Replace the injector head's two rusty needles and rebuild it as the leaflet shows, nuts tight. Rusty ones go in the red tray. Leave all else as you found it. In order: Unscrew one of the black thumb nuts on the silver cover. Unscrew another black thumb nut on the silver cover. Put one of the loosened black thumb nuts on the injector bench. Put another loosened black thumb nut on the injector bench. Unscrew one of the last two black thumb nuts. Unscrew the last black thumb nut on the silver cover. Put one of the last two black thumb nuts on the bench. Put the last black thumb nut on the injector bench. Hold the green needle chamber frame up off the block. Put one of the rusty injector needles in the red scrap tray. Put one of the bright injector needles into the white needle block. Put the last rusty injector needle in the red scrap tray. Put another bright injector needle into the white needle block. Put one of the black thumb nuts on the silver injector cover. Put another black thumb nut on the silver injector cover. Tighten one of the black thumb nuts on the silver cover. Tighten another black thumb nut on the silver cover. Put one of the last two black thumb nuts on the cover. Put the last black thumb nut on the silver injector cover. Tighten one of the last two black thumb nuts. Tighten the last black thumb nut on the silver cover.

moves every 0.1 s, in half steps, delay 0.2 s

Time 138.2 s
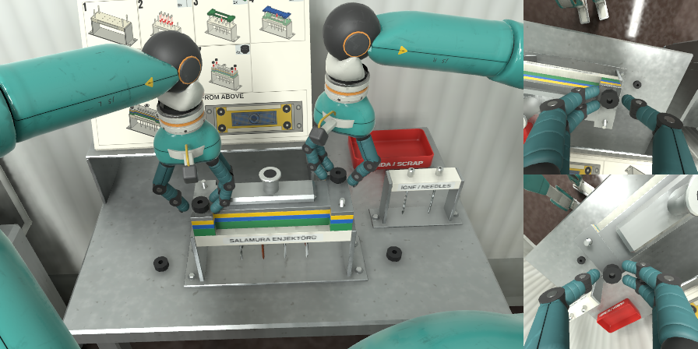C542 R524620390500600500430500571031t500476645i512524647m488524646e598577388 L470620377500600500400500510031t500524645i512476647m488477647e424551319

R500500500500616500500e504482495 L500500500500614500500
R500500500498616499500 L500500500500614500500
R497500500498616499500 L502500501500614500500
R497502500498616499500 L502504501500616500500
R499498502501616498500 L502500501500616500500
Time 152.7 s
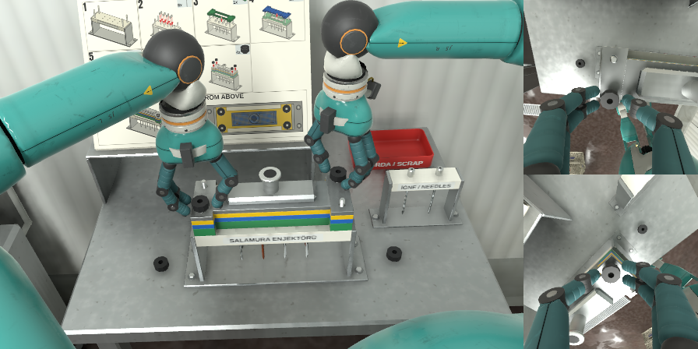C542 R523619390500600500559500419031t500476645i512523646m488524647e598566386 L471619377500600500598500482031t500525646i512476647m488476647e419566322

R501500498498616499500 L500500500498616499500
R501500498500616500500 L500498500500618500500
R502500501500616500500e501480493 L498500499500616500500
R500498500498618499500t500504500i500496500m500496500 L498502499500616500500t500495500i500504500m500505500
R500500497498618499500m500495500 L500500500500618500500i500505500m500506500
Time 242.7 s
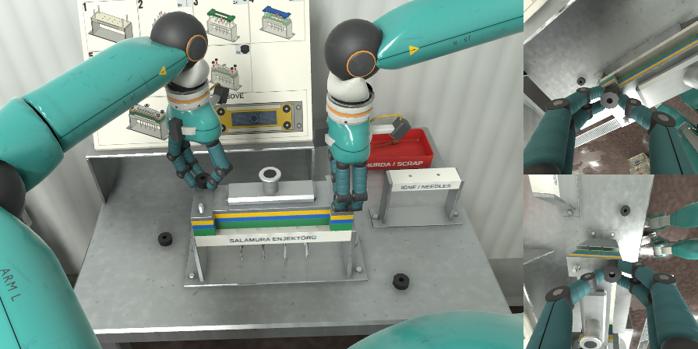C542 R524620377499600500490500401016t500483645i512518646m488515646e597544376 L471620390500600500567500426016t500517645i512483646m488485646e426571330

R503500497498616499500e494474482 L500500500500616500500
R501498496498618499500 L500500500500618500500e499508502
R501498496500598500500t500513495i500490497m500491497 L500500500498600499500t500487495i500510497m500509497
R500498497500554500500t500502499i500498499m500498499 L502500501498556499500t500498499i500502499m500502499
R500498497500518500500t500499500i500501500m500501500 L503500500500518500500t500501500i500499500m500499500
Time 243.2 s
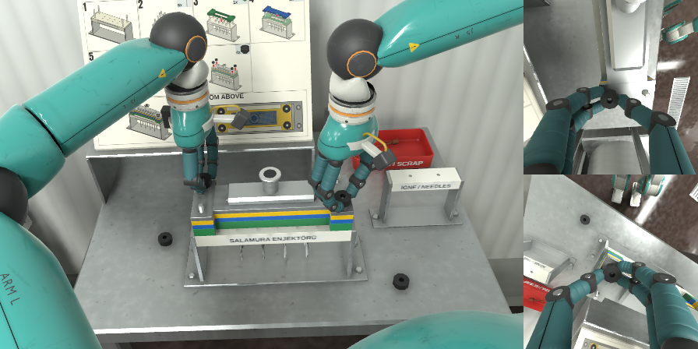C542 R524620378500600500407500463016t500483645i512518646m488515646e595538371 L470620390500600500466500406016t500517645i512483646m488485647e426573331

Rt500498500i500503500m500503500 Lt500502500i500497500m500497500
Rt500497500i500504500m500504500 L501500498t500503500i500496500m500496500
Rt500496500i500505500m500507500 Lt500505500i500495500m500493500
Rt500495500i500503500 Lt500505500i500497500m500493500
Rt500497500 Lt500503500i500498500m500496500
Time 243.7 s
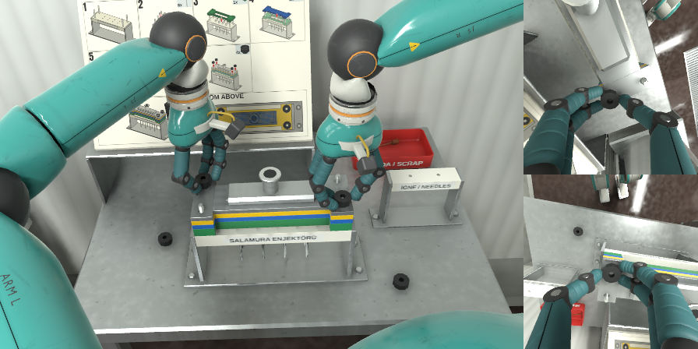C542 R524620377500600500402500478024t500479646i512521646m488518647e595537371 L470620390500600500451500413024t500521646i512479646m488482647e426573331

R500502500500482500500 L500500500500482500500
R500502500500436500500 L500500500500436500500
R500500503500398500500 L500500500500398500500e501488498
R500500503500386500500e507524516 L500500500500384500500
R500500500502384501500 L500498500500384500500
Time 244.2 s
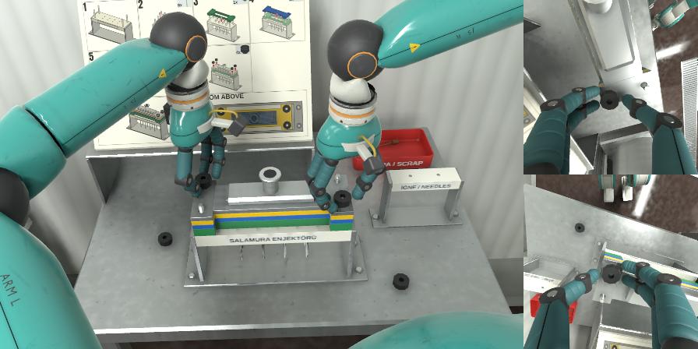C542 R524620377500600500415500448031t500476646i512523646m488523647e596541373 L470620390500600500482500402031t500525646i512477647m488476647e426572331

R497498500502382501500 L502498501500384500500
R499502502500382500500e502520513 L503502500500382500500
R499500502502382501500 L502500501502382501500
R498498499502384501500 L500500500502382501500
R501500498500384500500 L500500500500384500500e503484497
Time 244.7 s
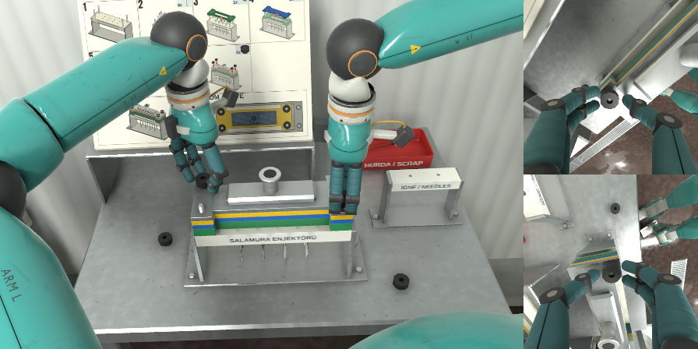C542 R524620378500600500509500400031t500476646i512523646m488523647e598547377 L471620390500600500580500440031t500525646i512477647m488476647e427569330

R500502500502382501500 L499500502500382500500
R498500499502382501500e501516508 L500498503500382500500
R498500499502382501500 L502500501500382500500
R498500499502382501500 L500500500500382500500
R501500498500384500500e501518508 L499500502500384500500
